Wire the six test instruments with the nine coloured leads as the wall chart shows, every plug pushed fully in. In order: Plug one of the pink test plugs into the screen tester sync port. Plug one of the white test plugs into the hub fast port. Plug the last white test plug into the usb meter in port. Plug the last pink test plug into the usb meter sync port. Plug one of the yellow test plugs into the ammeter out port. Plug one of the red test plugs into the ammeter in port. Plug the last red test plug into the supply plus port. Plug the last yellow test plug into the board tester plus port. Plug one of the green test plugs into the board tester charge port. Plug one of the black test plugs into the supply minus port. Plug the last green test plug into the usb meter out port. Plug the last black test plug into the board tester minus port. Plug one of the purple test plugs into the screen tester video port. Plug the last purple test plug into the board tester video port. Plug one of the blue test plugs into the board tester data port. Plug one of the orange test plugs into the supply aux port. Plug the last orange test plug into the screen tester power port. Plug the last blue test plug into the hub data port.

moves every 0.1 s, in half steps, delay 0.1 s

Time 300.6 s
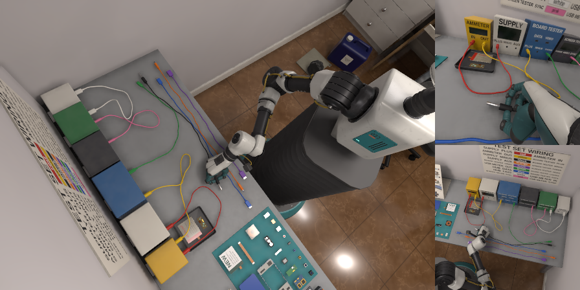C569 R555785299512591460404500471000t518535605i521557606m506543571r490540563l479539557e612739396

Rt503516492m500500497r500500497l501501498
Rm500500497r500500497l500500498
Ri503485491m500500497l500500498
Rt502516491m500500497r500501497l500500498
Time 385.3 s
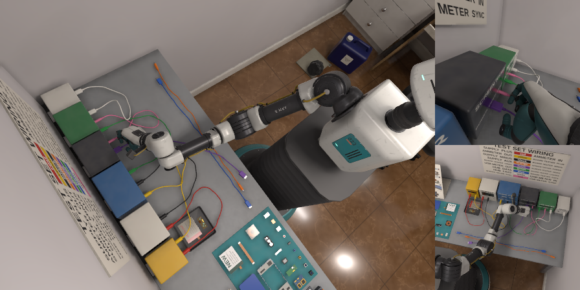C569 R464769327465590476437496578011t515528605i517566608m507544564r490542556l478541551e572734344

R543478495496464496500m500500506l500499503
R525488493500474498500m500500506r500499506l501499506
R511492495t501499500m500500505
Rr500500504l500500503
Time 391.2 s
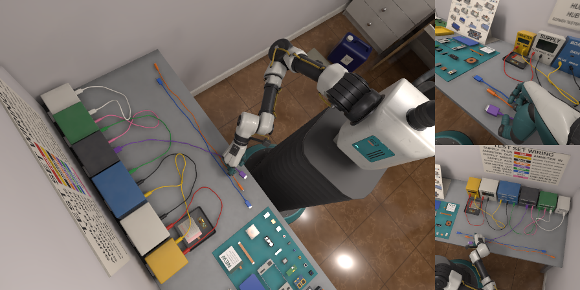C569 R578777310532591472434500425014t517527606i517567608m507544574r490540566l478539559e612718414

R529514476
R526516478
R516520485502500500500
R508524494
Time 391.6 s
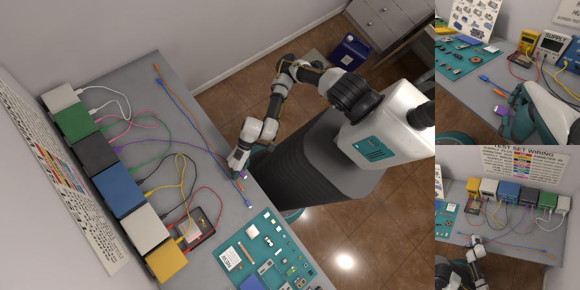C569 R582780307532591472434500425014t517527606i517567608m507544574r490540566l478539559e624731408

R506516501
R510510509
R508508508
R504510501
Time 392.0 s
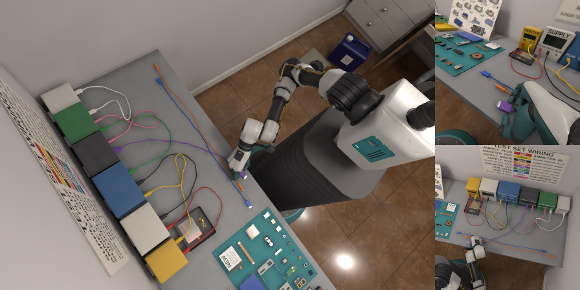C569 R584784308532591472434500425014t517527606i517567608m507544574r490540566l478539559e629734405

R500508498
hold
Rt500504501i500495501
hold
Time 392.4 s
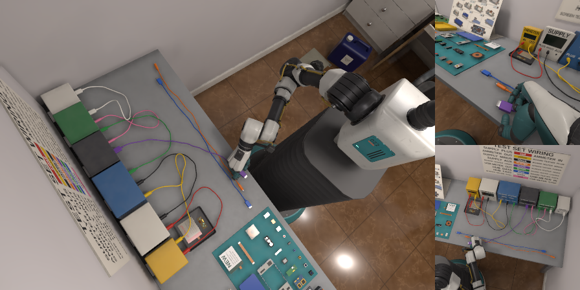C569 R584784308531591472434500425013t518527606i518567607m507544574r490540566l478539559e630734405

R502506499i500495500
Rt500503500i501495500
Ri500497500
Rt500504498i501495497m500500499r500500499
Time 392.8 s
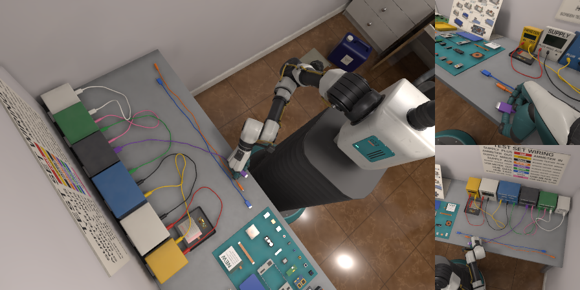C569 R584784308531591472434500425008t518530606i518562608m507544574r490540566l478539559e630734405

Rt500511495i502489494m500500497r500500497l501500497
Rt501516492i503484491
Rm500500497r500500497
Rt501517492i502482490m500500497r500500497l501500498
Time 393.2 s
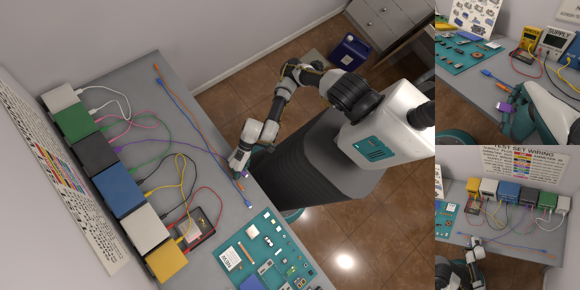C569 R584785308531591472434500425006t519531605i521562607m507544571r490540563l479539557e630734405

Rm500500497l501500498
Rm500500497r500500497l500500498
Rm500500497l500500498
Rm500500497r500501497l500500498
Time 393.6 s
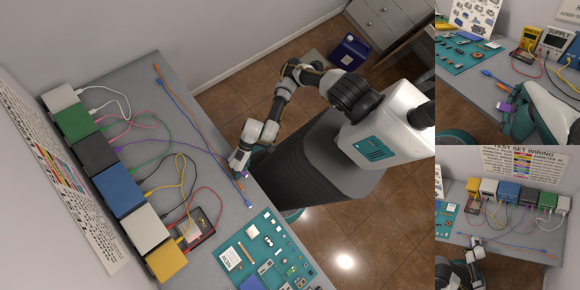C569 R584784308531591472434500425006t518532606i520562608m507544567r490540560l479539554e630734405

R496486499500502500500
R487452501500508500500m500501497l500501498
R473424499500516500500t502515492i502483490r500501498
R457422499500528500500t501511495i501487493m500501498
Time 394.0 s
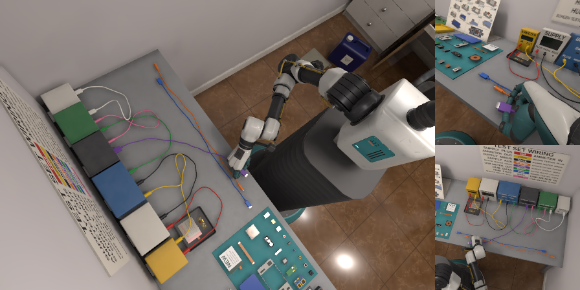C569 R582779308530591471431500427006t518531606i519562608m507544564r490540558l479540552e627731408

R443436496500536500500r499501499l500501499
R437454495500540500500t501513493i503486492r499502499
R435468494500542500500t501515492i503484491l500501500
R435474494500542502500t501516491i503483489l500501500
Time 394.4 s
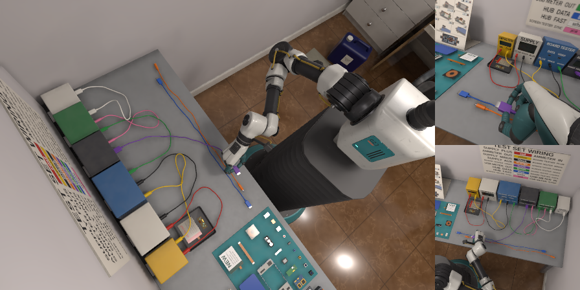C569 R571767308523591465416500446007t519531606i519562608m507545563r490542556l478541551e613721413

R435476496500542502500t502517491i501482489
R435476496500542500500
R433478497500542500500
R433480497502542500500
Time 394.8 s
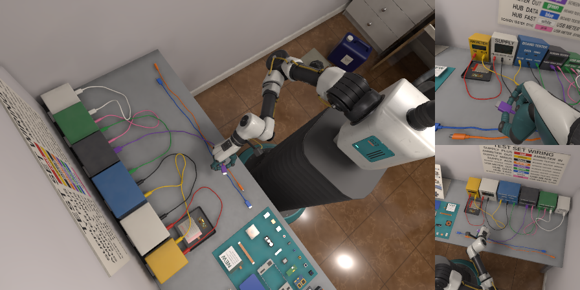C569 R557763307512591459404500472007t519531607i518561608m507545563r490543556l478542551e612726407

R432480499501542502500
R432482501500542502500
R431484503500542500500
R428488507502542500500
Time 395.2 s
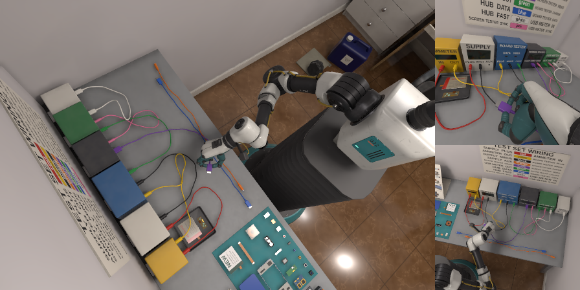C569 R543760308500590457400500501007t519531607i518561608m507545563r490543556l478542551e612736395

R426490506502542500500
R426492508501540502500
R423492510500542502500
R423492512500542500500
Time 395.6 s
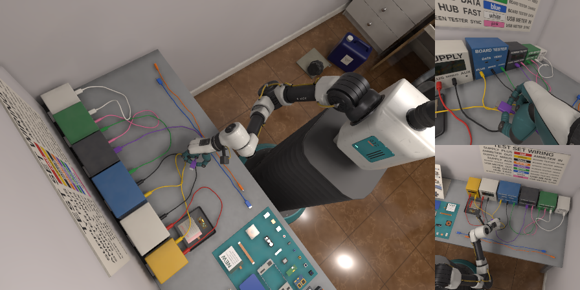C569 R527758310488591460404500529007t519531607i518561608m507545563r490543556l478542551e608742381

R423494512500542500500
R421494509501542502500
R419496504501542502500
R414496497502542500500
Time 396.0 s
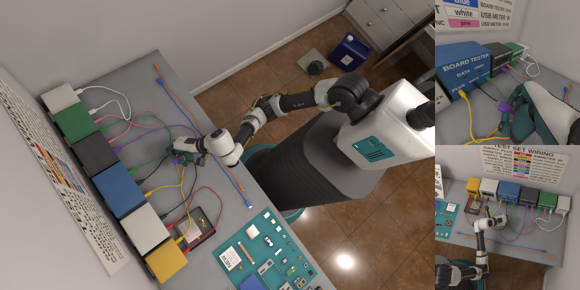C569 R510758312477591465416500555007t520531607i518561608m507545563r490543556l478542551e601744367

R418498490502538500500
R428500484501532502500t500518490i504482489
R452500486500520502500
R477496492500510502500
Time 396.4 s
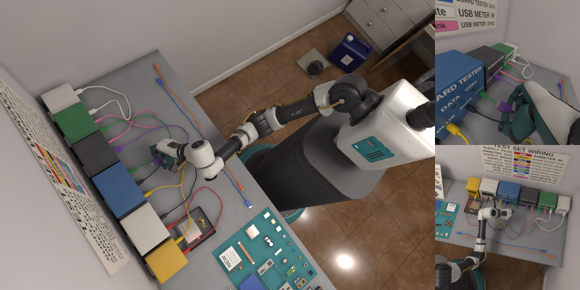C569 R494758310469591472432500573007t519531607i518561608m507545563r490543556l478542551e593740349

Rt500516491i504484490
Rt499511494i502488493r500501499
Rt499507496i502491495m500500499
hold
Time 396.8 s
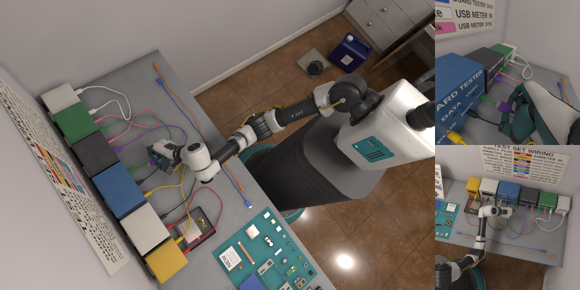C569 R493758310468591472434500575007t519531607i518561608m507545562r490543555l478542551e591739345

hold
Rm500500501
R504496501
R505494503
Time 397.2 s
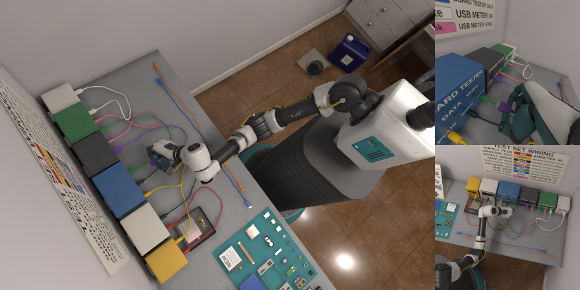C569 R493758310468591472434500575007t519531607i518562608m507545562r490543555l478542551e591739345

hold
hold
hold
R484504488503504503500
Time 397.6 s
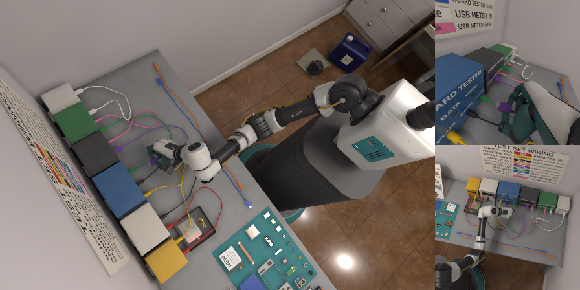C569 R493758310468591472434500575007t519531607i518561608m507545563r490544555l478542551e591739345

R467510475505508503500
R459514467505508503500
R461512467505506503500t499509495i502489494r500500501
R466510473t499511494i502487493
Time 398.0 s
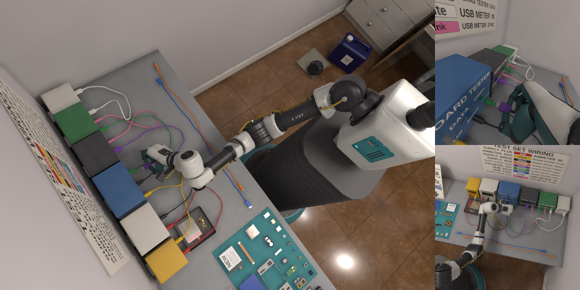C569 R486761306465591477437496578007t519531607i518562608m507545563r490544555l478542551e589736337

R470506480501502502500t500513493i503486492
R477500486t501515492i504484490
R483496487t501514493i503485491r500500499
R490496489t500509495i502489494m500500499l500500499
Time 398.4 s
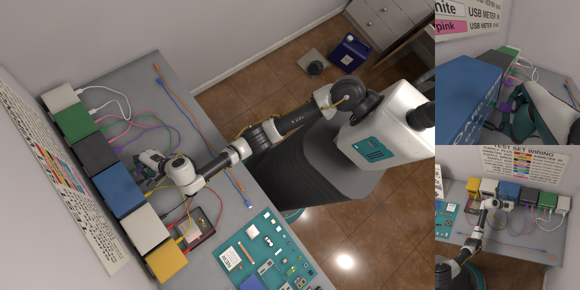C569 R480762302464591478438495579007t518531607i518562608m507545563r490543556l478542551e585731329

R494496492t500507496i502491495
R498496493
R499496496500500502500i500491495l501500500
hold
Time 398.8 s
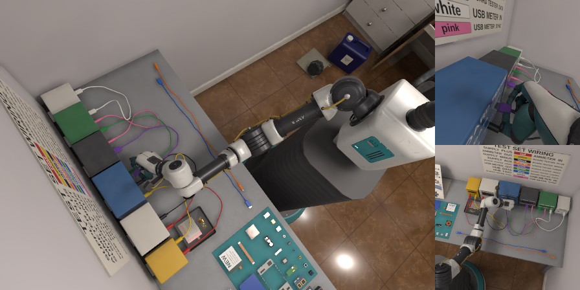C569 R478762300464591478438495578007t518531606i519562608m507545562r490543555l478542550e584728327

R500496500
R498496500
R499494498500502500500
Rt501508496i502490494m500500501l500500501
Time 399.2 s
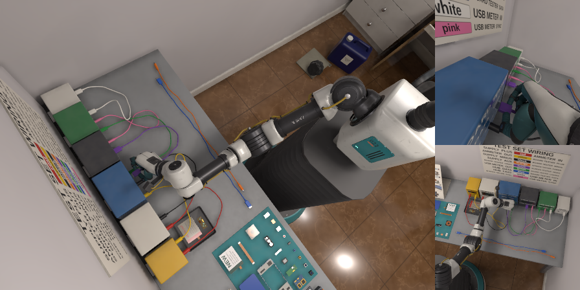C569 R477763300464590478438494579007t517531606i518562608m507545562r490543555l478542550e583728326

R501494496t502510495i503488493
Rt502512494i503486492
Rt502513493i503485491
Rt502515492i502483490
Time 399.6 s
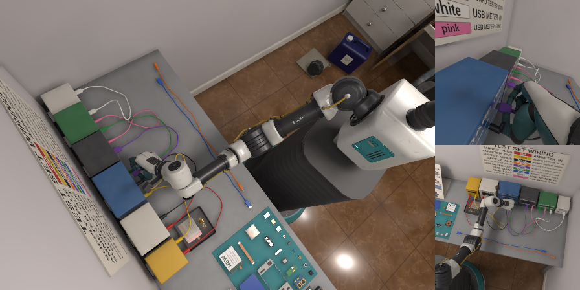C569 R477762300464591478439494579007t517531606i519562608m507545563r490543555l478542551e583728326

Rt502517491i501482489
hold
Rt504517491
Ri504481488
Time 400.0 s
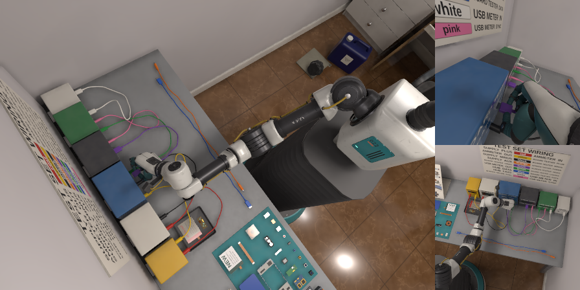C569 R477762300463590478439494579007t516532607i518562609m507545563r490543555l478542551e583727326

hold
hold
hold
hold
hold
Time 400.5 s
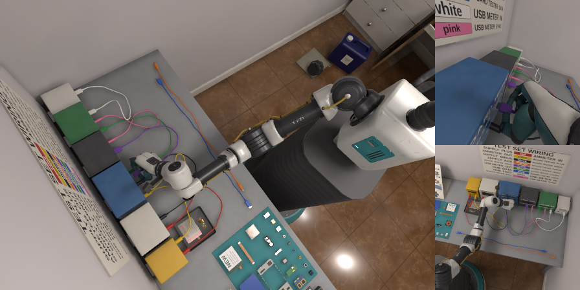C569 R477762300464590478439494579007t517531607i518562608m507545563r490543555l478542551e583727326

hold
R502496499
R503498497498502500500
R501498494
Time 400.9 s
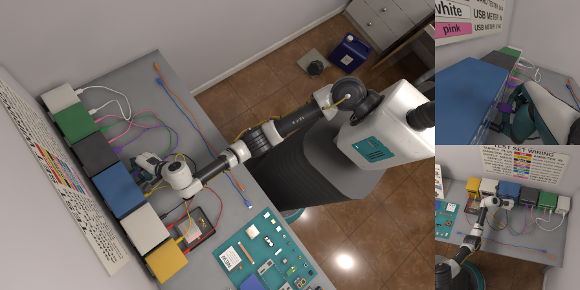C569 R477762300463590478439495579007t518531607i518561608m507545563r490543555l478542551e583727326

R500496492498504500500
R500494494500502500500
R497494495
R498494493
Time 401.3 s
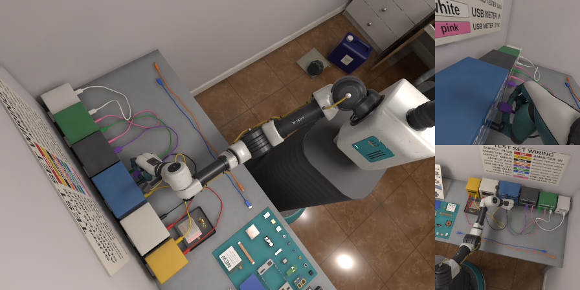C569 R478763299463591478441495580007t518531607i518562608m507545563r490543555l478542551e583727325

R499494489
R497494489
R494492492
R496492491
